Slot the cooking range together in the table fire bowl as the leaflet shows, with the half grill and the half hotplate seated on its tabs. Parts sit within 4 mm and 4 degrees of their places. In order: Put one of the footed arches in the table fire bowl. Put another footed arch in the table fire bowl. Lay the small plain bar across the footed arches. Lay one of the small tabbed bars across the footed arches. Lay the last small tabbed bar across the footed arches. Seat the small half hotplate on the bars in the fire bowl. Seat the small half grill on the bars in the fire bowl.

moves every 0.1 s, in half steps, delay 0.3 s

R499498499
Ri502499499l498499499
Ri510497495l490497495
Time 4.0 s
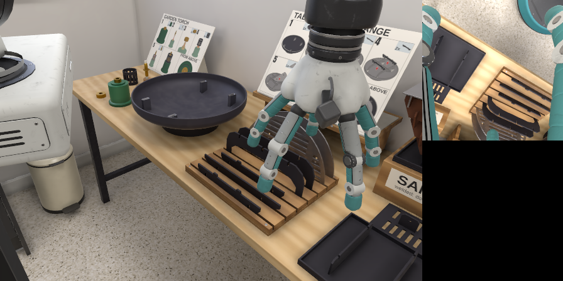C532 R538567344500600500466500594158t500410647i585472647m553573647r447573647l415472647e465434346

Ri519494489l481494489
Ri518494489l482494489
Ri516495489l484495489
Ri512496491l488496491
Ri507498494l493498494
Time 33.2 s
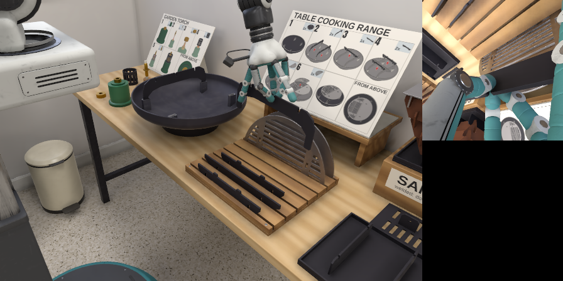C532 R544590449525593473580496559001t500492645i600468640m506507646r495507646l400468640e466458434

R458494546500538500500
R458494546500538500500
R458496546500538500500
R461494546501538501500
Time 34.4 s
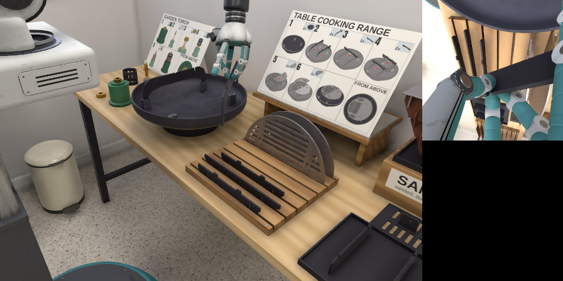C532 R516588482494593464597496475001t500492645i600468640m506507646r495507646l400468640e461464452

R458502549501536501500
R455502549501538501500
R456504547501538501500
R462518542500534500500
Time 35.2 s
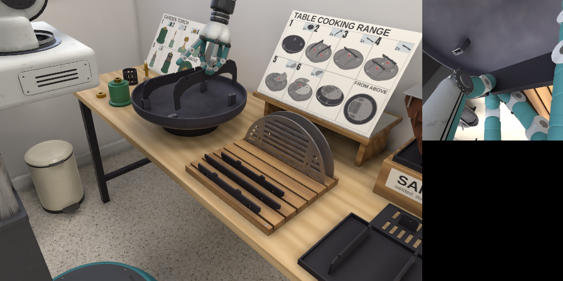C532 R498593504477593472570496429001t500492646i600468640m506507646r495507646l400468640e459471461

hold
hold
hold
hold
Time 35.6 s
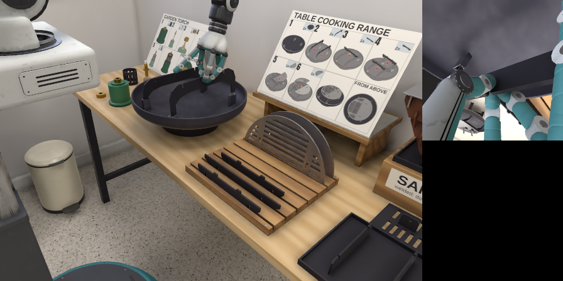C532 R496599506475593473566496425001t500492645i600468640m506507646r495507646l400468640e460475464

hold
R502496496
R502498496
Rt500516489m486484486r512484486
hold
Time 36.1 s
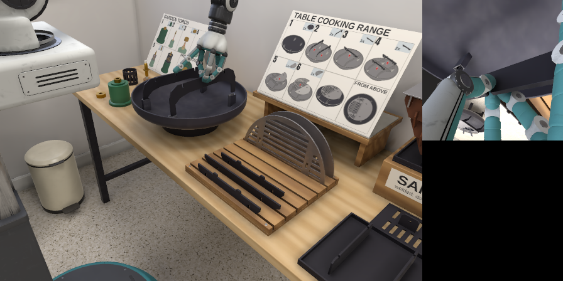C532 R496599506475593473566496425001t500492645i600468640m506507646r495507646l400468640e460475463

R500494497
hold
hold
R496494496
R493492495500500503500
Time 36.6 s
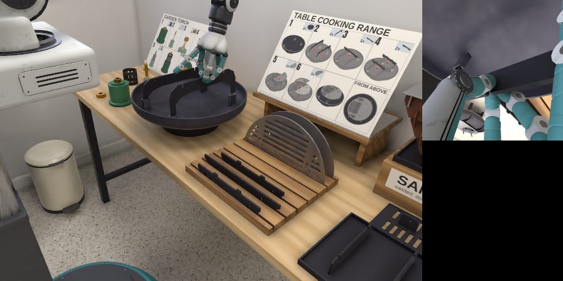C532 R497600506475593473566496425001t500492646i600468640m506507646r495507646l400468640e460475463

R493492495
R497496497
R499500496
R500504497
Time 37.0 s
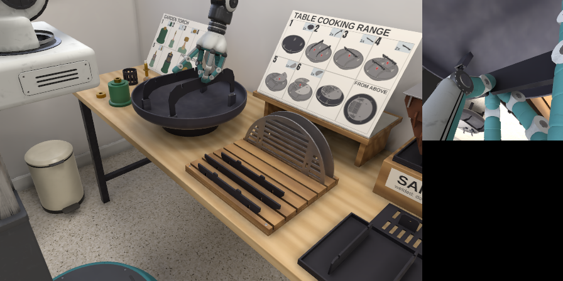C532 R496599505474593473566497425001t500492646i600468640m506507646r495507646l400468640e460475463

R500506497
R500506497
R499508496
R499512496
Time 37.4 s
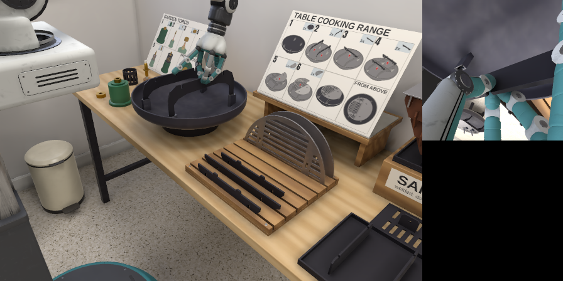C532 R495600505474593473566497425001t500492646i600468640m506507646r495507646l400468640e460475464

R500496497
hold
hold
hold
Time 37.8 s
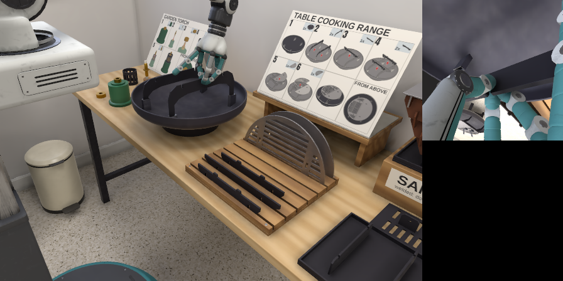C532 R496601506474593473566497425001t500492645i600468640m506507646r495507646l400468640e461476464

hold
Rt500516490m485484485
hold
R497494497
R496490496
R499488496
R500486497
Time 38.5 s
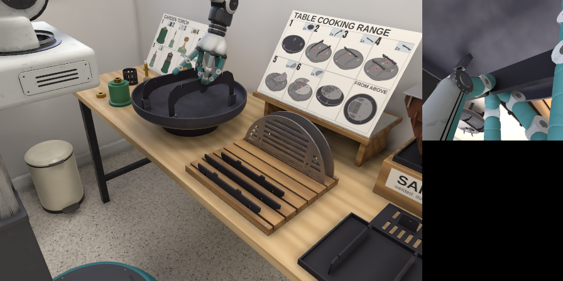C532 R496601506474593473566497425001t500492646i600468640m506506646r495506646l400468640e461476464

R501484499
R501484499
R500488497
hold
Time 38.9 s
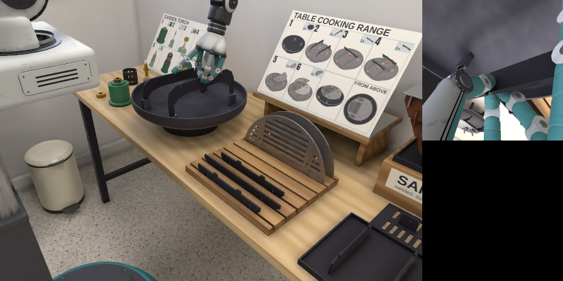C532 R495599505474593473566497425001t500491646i600468640m506506646r495506646l400468640e460475463

hold
hold
hold
R500498500499500501500
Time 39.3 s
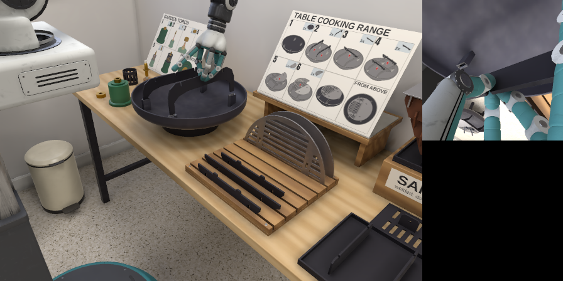C532 R495598505474593473566497425001t500491646i600468640m506506646r495506646l400468640e460474463

R500498503
R500500503
R501500501500502500500
R501504499
R500504497
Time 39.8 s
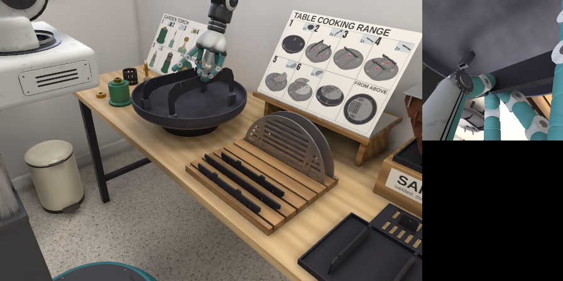C532 R495598506474592472566496425001t500491646i600468640m506506646r495506646l400468640e460475464

R500506497
R500506497
R500506497501500501500
R500508494503500503500
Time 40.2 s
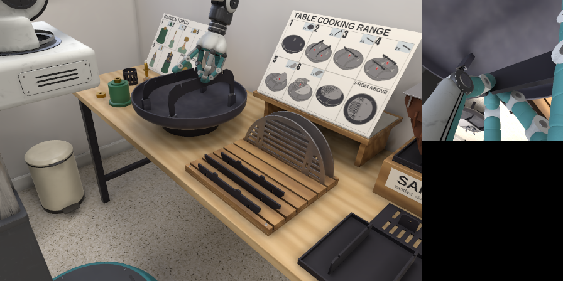C532 R495600506473592472566496425001t500491646i600468640m506506646r495506646l400468640e460476464

R502510493503500503500
R500514492504500504500
R497496497500500500500
R493490495
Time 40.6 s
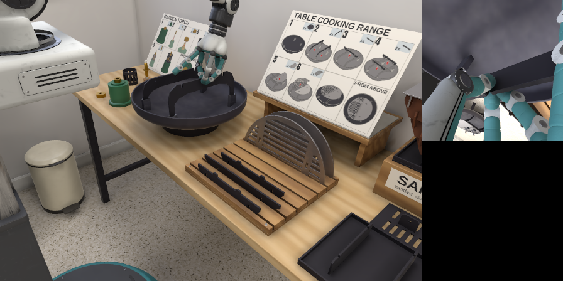C532 R496601507473592473566498425001t500492646i600468640m506506646r495506646l400468640e461478464

Rt500516490m485484485r511486489
hold
hold
hold
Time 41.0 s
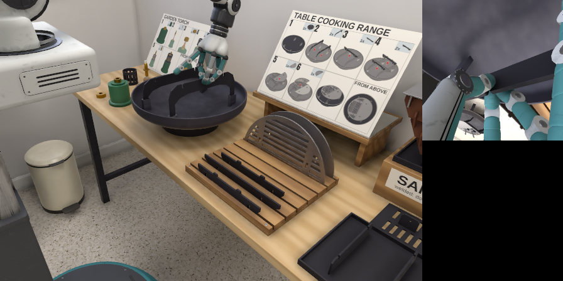C532 R496601507472593474566498425001t500491646i600468640m506506646r495506645l400468640e461478464

R495494494501500501500
R493492495t500517489m488486488r511486488
R495488494m488485487
R497486494
R500486497t500516489m488486487
